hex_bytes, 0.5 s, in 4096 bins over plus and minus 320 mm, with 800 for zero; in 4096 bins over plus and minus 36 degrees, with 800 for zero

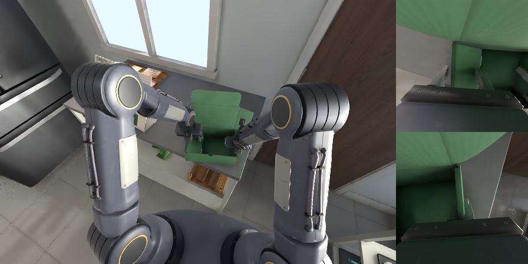R 181 682 439, 4 91 40, 99 0 -10, 9. L -28 641 460, 12 97 22, 99 -9 -12, 65. Base. Head 8 52. Camera 705, 0 79 62, 100 0 0

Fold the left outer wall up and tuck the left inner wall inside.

7FF803800800800800FFF81277A8A48FFA1E821697800800800800800
